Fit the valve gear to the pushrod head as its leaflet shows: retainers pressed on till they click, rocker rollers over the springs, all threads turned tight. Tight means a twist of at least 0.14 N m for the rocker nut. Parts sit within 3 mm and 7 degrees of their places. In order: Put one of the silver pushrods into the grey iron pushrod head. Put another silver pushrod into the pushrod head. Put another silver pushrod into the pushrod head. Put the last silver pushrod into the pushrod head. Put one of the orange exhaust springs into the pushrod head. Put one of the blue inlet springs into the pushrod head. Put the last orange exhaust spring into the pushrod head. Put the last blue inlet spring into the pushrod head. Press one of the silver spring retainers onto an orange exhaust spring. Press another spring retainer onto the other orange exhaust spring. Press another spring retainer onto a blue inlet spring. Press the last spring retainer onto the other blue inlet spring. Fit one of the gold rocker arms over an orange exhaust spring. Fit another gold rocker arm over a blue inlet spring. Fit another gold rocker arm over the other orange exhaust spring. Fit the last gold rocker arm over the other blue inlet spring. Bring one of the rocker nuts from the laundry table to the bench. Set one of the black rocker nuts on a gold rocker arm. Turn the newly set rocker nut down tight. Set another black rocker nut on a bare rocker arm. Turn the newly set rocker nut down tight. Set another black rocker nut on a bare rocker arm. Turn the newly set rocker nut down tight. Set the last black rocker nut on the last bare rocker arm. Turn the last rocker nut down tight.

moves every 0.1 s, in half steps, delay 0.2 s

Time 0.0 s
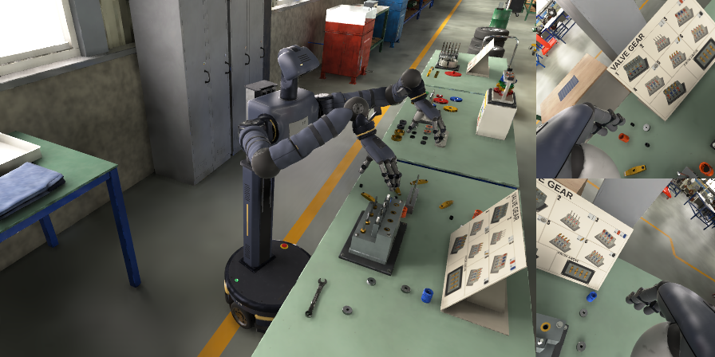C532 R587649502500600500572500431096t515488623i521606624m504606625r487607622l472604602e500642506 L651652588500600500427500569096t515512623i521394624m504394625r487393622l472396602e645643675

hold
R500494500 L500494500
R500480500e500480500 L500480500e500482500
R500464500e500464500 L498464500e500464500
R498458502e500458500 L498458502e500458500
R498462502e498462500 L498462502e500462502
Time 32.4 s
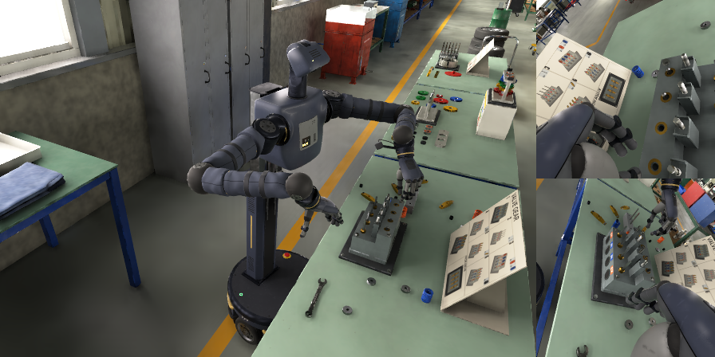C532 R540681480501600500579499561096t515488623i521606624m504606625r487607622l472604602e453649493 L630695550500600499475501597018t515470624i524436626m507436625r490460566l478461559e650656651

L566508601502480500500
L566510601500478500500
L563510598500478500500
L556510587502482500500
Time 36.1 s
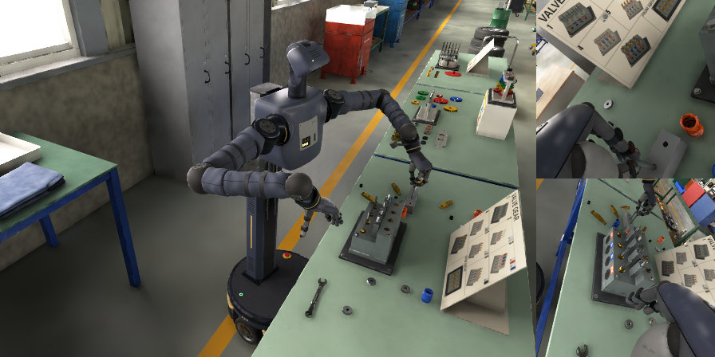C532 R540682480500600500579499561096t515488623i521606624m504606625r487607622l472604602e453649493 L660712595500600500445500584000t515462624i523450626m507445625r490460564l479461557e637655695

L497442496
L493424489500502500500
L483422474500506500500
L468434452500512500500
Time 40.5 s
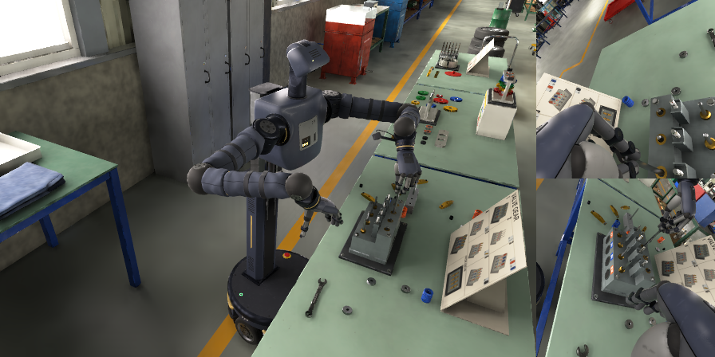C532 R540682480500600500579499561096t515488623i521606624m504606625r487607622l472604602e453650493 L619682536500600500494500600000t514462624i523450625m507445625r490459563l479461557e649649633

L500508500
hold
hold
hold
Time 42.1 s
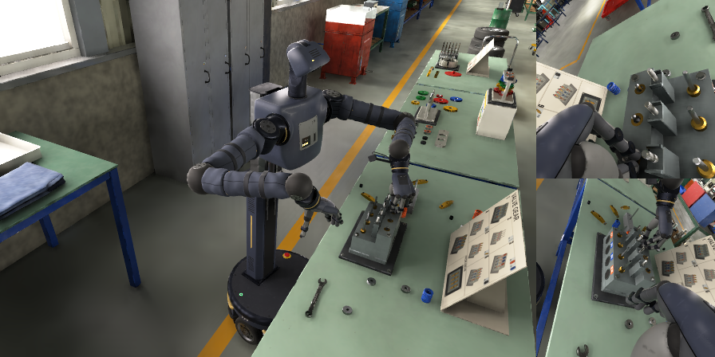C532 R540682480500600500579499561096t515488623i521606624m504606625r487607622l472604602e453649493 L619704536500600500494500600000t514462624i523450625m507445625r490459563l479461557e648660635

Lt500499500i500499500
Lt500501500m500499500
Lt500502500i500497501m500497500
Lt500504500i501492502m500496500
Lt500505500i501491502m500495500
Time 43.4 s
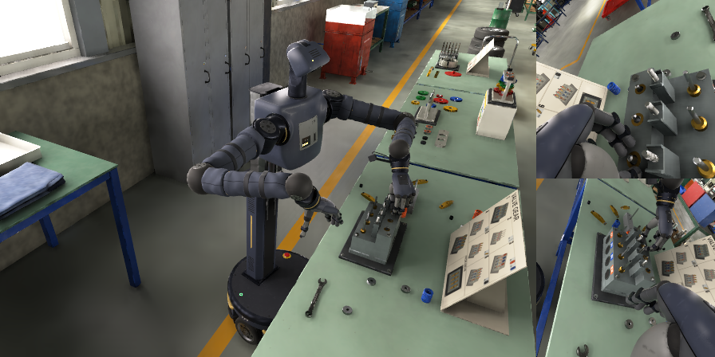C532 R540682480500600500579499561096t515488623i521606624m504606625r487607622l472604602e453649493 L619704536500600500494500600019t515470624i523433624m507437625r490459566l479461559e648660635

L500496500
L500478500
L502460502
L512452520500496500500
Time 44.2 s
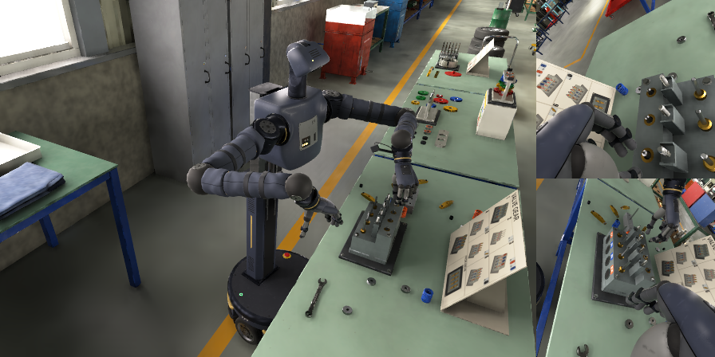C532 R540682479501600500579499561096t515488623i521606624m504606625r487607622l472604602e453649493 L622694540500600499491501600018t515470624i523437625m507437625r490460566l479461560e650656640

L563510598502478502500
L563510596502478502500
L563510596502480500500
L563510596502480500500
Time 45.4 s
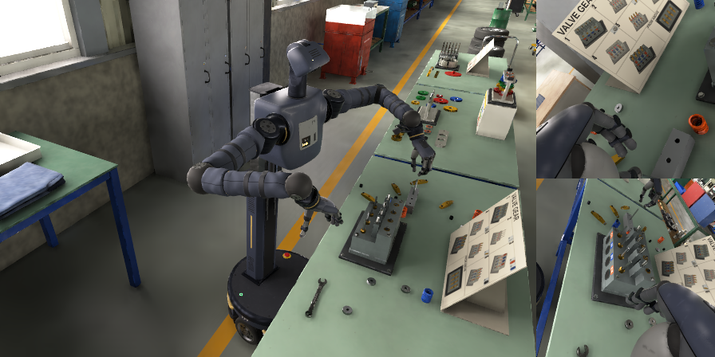C532 R540682480501600500579499561096t515488623i521606624m504606625r487607622l472604602e453649493 L662700602499600500447500585018t515470624i523437625m507437625r490460566l479461560e633650701

hold
hold
hold
L500512498500498500500
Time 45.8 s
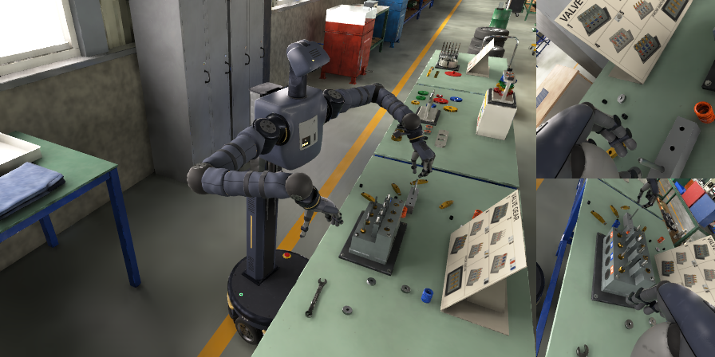C532 R540682480500600500579499561096t515488623i521606624m504606625r487607622l472604602e453649493 L664704604500600500446500584018t515470624i523437625m507437625r490460566l479461560e632650703

L500526496
L500530498
L500526500
L498524500
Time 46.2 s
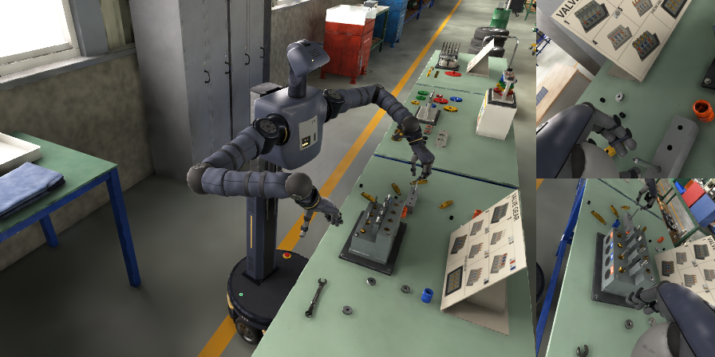C532 R540682480500600500579499561096t515488623i521606624m504606625r487607622l472604602e453649493 L664708604500600500445500583018t515470624i523437625m507437625r490460566l479461560e632651702

L500522500
L500514500
L500504500
hold
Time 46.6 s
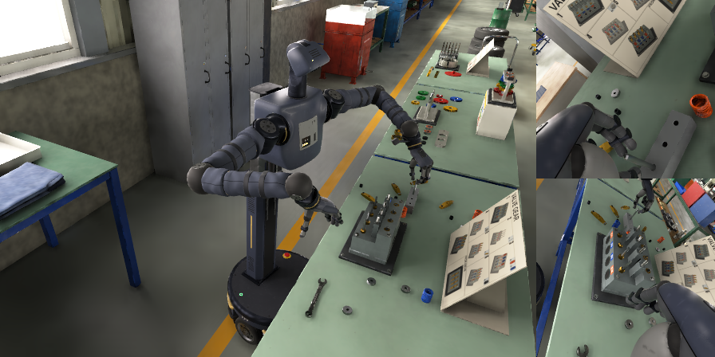C532 R540682480501600500579499561096t515488623i521606624m504606625r487607622l472604602e453649493 L664713604500600500445500583018t515470624i523437625m507437625r490460566l479461560e632652702

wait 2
Lt500497500i500504500m500504500
Lt500496500m500505500
Lt500496500i500505500m500505500
Lt500496500i500505500m500505500
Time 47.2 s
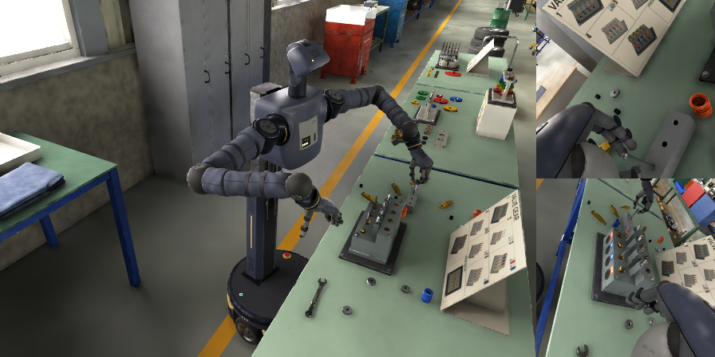C532 R540682480500600500579499561096t515488623i521606624m504606625r487607622l472604602e453649493 L664713604500600500445500583015t515469624i523438625m507439625r490460566l479461560e633652702

Lt500496500i500505500m500505500
Lt500496500i500505500m500505500
Lt500496500i500505500m500505500
Lt500496500i500505500
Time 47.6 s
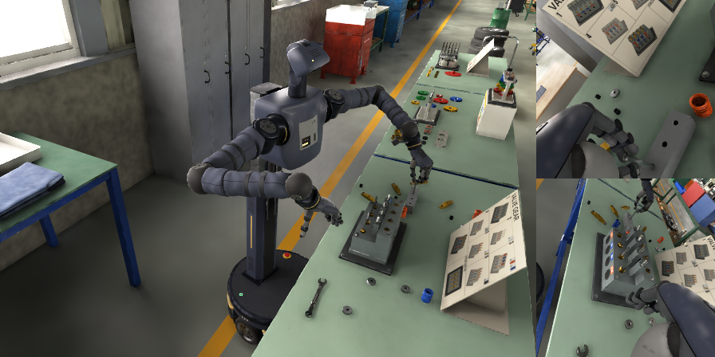C532 R540682480500600500579499561096t515488623i521606624m504606625r487607622l472604602e453649493 L664713604500600500445500583004t515464624i524444625m507445625r490460566l479461560e633652702

Lt500498499i500501499m499501499l500500499
Lr500500499
Lr500499498l500500498
Lt500498500i500501500m500502500
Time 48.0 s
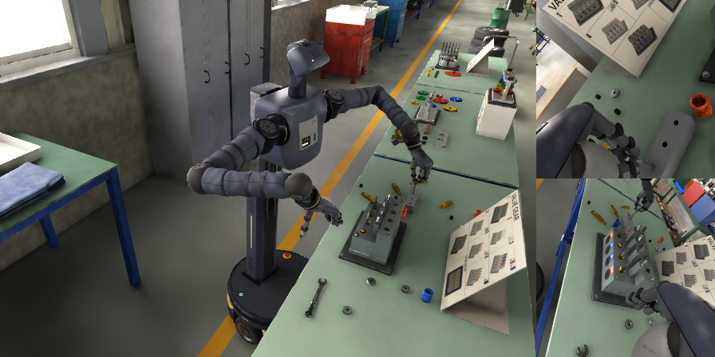C532 R540682480500600500579499561096t515488623i521606624m504606625r487607622l472604602e453649493 L664713604500600500445500583000t515463625i524447626m506447626r490460566l479461559e633652702

L500498500t500498500
L500496500i499502500r500500499
L500494500i499502499
L500488500t500497499
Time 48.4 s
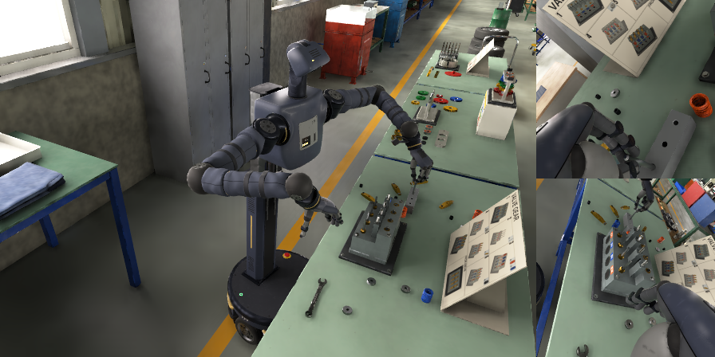C532 R540682480500600500579499561096t515488623i521606624m504606625r487607622l472604602e453649493 L664713604500600500445500583000t515462624i524446626m506448626r491459564l479461558e633652702

L500480500
L500468500
L498454500
L497436496500502500500
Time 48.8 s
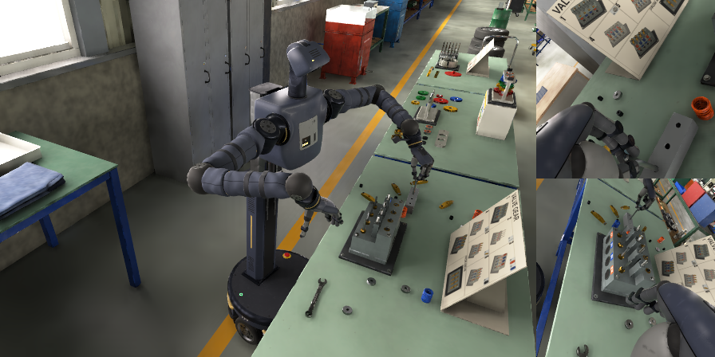C532 R540682480500600500579499561096t515488623i521606624m504606625r487607622l472604602e453649493 L664708604500600500445500583000t515462624i524447625m506448626r491459563l479461558e632652702

L491426489500504502500
L480430469500508500500e519488480
L466442450500514500500e529490463
L457458436500518500500
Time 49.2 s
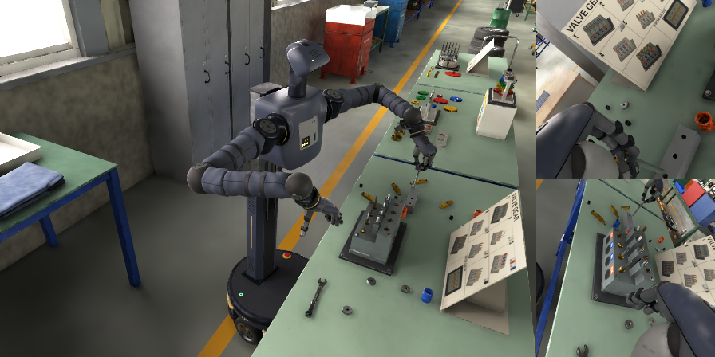C532 R540682480500600500579499561096t515488623i521606624m504606625r487607622l472604602e453649493 L663695602500600499447500585000t515462624i524447625m506448626r491459563l479461558e633650702

L452470432502518500500
L450472430500518500500
L450472430500520500500
L452472432500520502500
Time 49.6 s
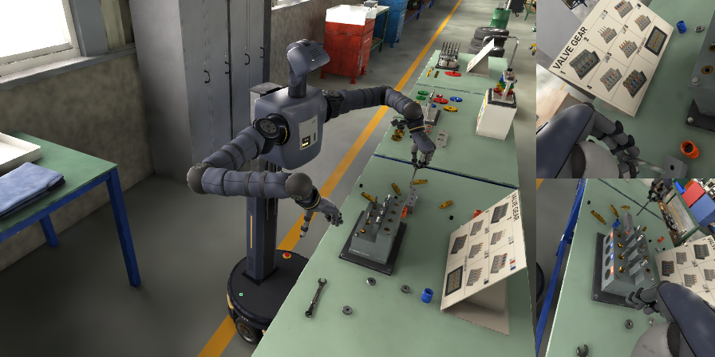C532 R540682480500600500579499561096t515488623i521606624m504606625r487607622l472604602e453649493 L653686588500600500458500591000t515462624i524447625m506448626r491459563l479461558e640649691

L452472432500518502500e529490429
Re500498498 L452474430500518500500
L450472430498520500500
L450472430498520500500i500502500m500502499
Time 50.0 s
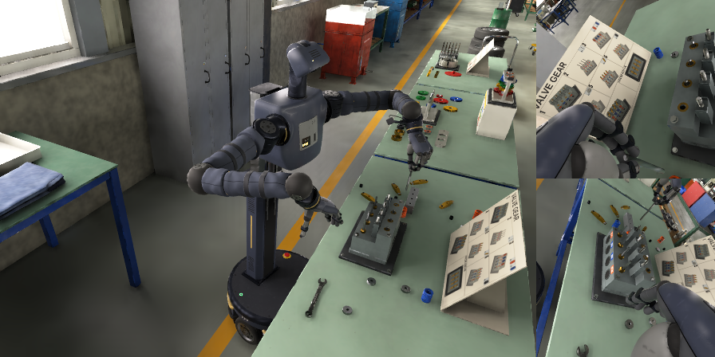C532 R540682480500600500579500562096t515488623i521606624m504606625r487607622l472604602e453650493 L642680572500600500472499596000t515462624i524447625m506448626r491459563l479461558e647649676

L452474432498518500500
L454474434500518500500
L457480440500516500500
L471500458498512500500
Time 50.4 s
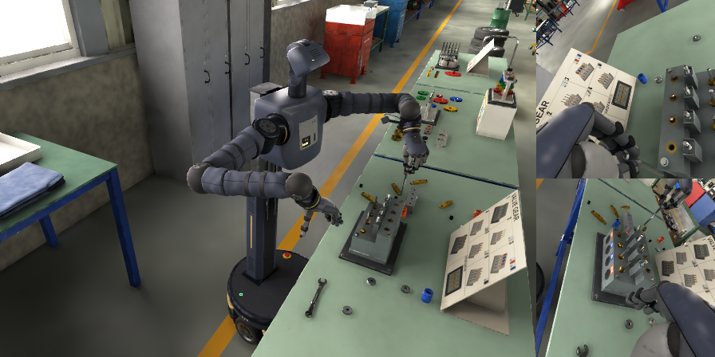C532 R540682480500600500579499561096t515488623i521606624m504606625r487607622l472604602e453649493 L631674556500600500487500599000t515462624i524447626m506448625r491459563l479461558e651646658

L484518480498506500500
L495520495
L500514500
L500510500
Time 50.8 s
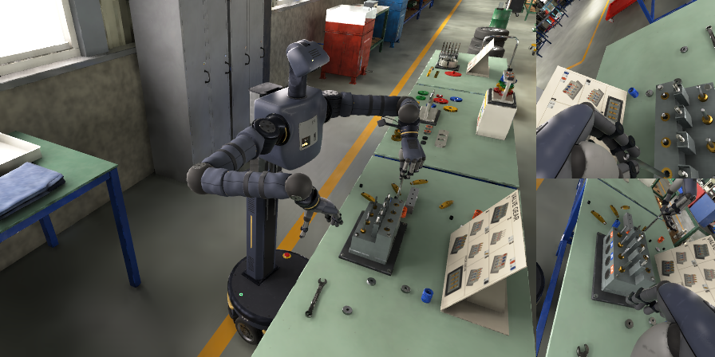C532 R540682480501600500579499561096t515488623i521606624m504606625r487607622l472604602e453649493 L625675548500600500494500600000t515462624i524447626m506448625r491459563l479461558e651646647

L500508500
L500506500
L500504500
L500504502
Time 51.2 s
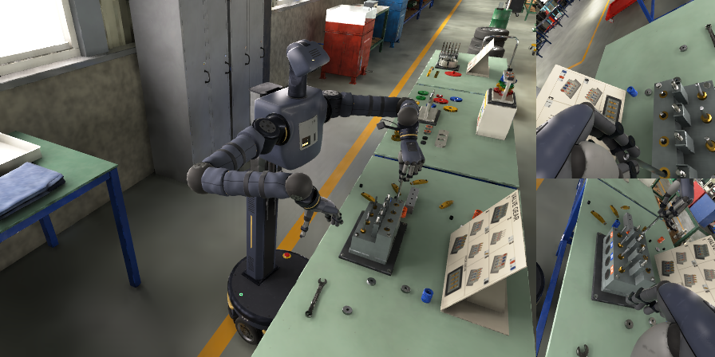C532 R540682480500600500579499561096t515488623i521606624m504606625r487607622l472604602e453649493 L625677548500600500494500600000t515462624i524447626m506448625r491459563l479461558e651647647

L500504502
hold
hold
hold
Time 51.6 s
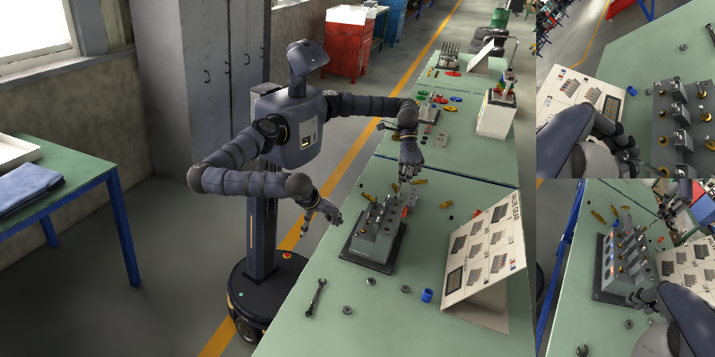C532 R540682480500600500579499561096t515488623i521606624m504606625r487607622l472604602e453649493 L625678549500600499494501600000t515462624i524447626m506448625r491459563l479461558e651648647

L500500498
L500502498
L500506498
L498508496
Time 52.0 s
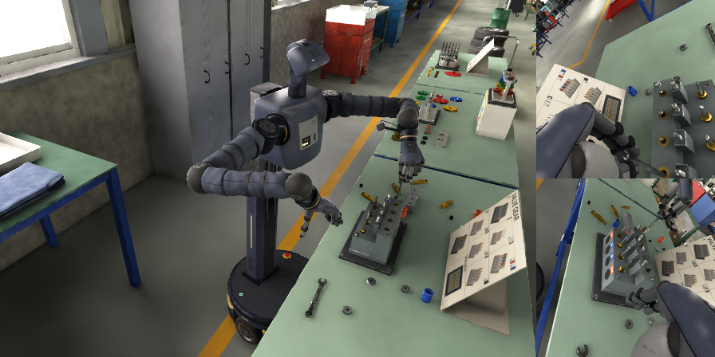C532 R540682480500600500579499561096t515488623i521606624m504606625r487607622l472604602e453649493 L625678548500600499494501600000t515462624i524447626m506448625r491459563l479461558e651648647

L498506496
L500504498
L500506500
L500510500
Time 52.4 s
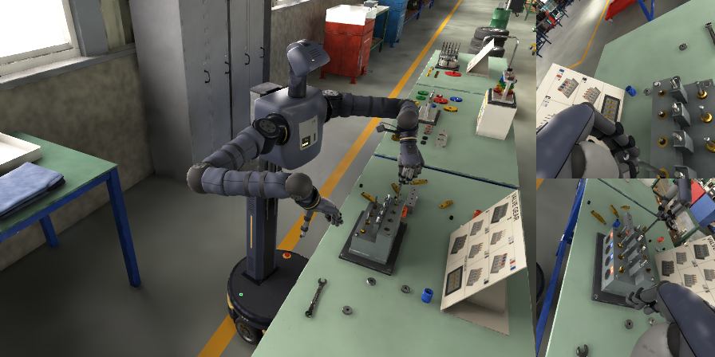C532 R540682480500600500579499561096t515488623i521606624m504606625r487607622l472604602e453649493 L625680548500600499494500600000t515462624i524447626m506448625r491459563l479461558e651649646

L500512500
L500512500
L500512500
L500512502
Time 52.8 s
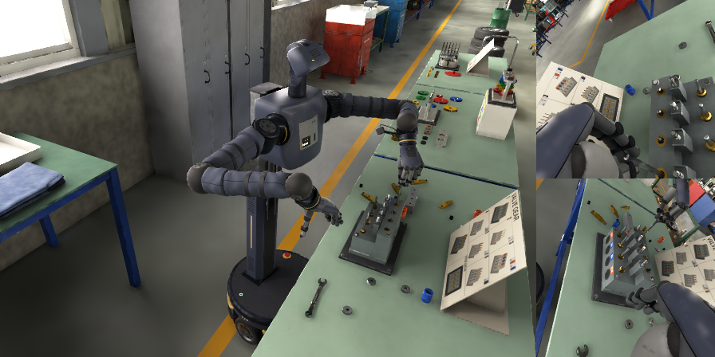C532 R540682480500600500579499561096t515488623i521606624m504606625r487607622l472604602e453649493 L625682547500600499494500600000t515462624i524447626m506448625r491459563l479461558e651650646

L500508502
hold
hold
L502514502
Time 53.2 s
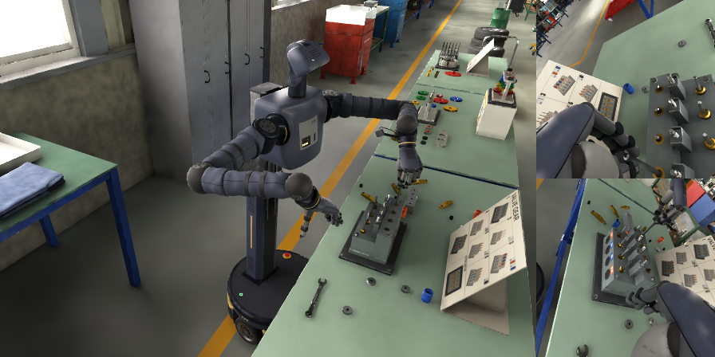C532 R540682480500600500579499561096t515488623i521606624m504606625r487607622l472604602e453649493 L625684548500600499494501600000t515462624i524447626m506448625r491459563l479461558e651651647

L503528506
L501540506
L502546504e499518510
L500552502e498518504
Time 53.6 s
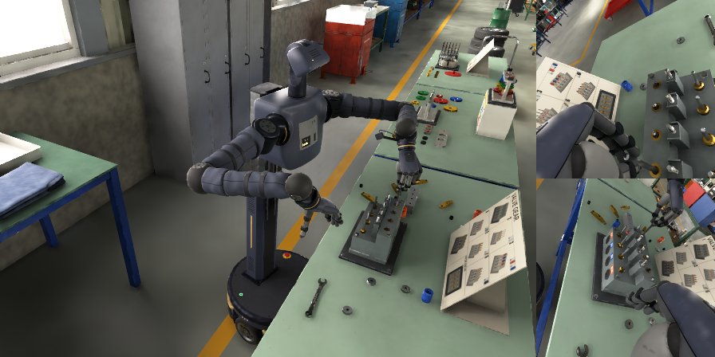C532 R540682480501600500579499561096t515488623i521606624m504606625r487607622l472604602e453649493 L625689548500600500494500600000t515462624i524447626m506448625r491459563l479461558e651653648

L500554500e498520504
L500548500e497524506
L500536502e498518504
L500518502
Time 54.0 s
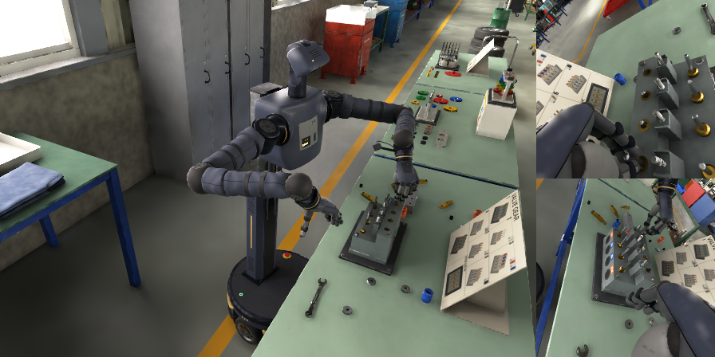C532 R540682480500600500579499561096t515488623i521606624m504606625r487607622l472604602e453649493 L626700548500600500494500600000t515462624i524447626m506449625r491459563l479461558e650657649

L500506502
L500500500
hold
Lm500501499
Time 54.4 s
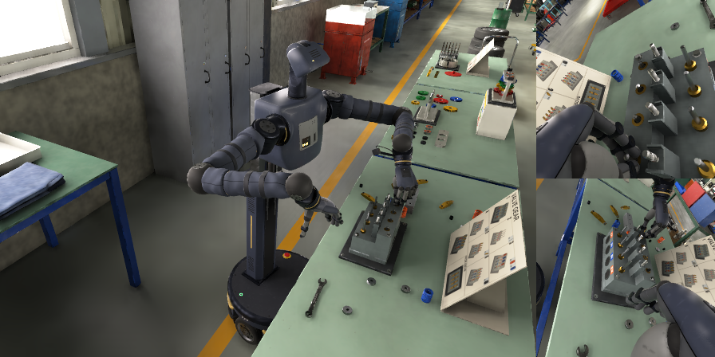C532 R540682480500600500579499561096t515488623i521606624m504606625r487607622l472604602e453649493 L626704549500600499494501600000t515462624i524447626m506449625r491459563l479461558e650660650

Lt500503500i500496500m500495500
Lt500512501i501487501m500485501r499500502l500500501
Lt500518500i500481500m500479501l500500502
Lt500516500i499483500m500482500
Lr500500501
